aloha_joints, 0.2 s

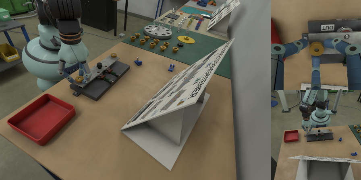R joints 33 5 122 7 44 -95, 302 -202 68, 0 0 -100, 54 84 0, 37, tips 0 -27 147, 23 13 146, -23 14 147. Torso joints 224. Base. Camera 650 -495 423, -26 68 -68, 88 45 12
[0.575, 0.096, 2.130, 0.127, 0.777, -1.663, 0.26, 0.000, -0.027, 0.147, 0.023, 0.013, 0.146, -0.023, 0.014, 0.147, 0.224, 0.000, 0.000, 0.000]

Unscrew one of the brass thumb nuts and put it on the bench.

[0.575, 0.096, 2.129, 0.129, 0.779, -1.203, 0.26, 0.000, -0.027, 0.147, 0.023, 0.013, 0.146, -0.024, 0.013, 0.147, 0.224, 0.000, 0.000, 0.000]
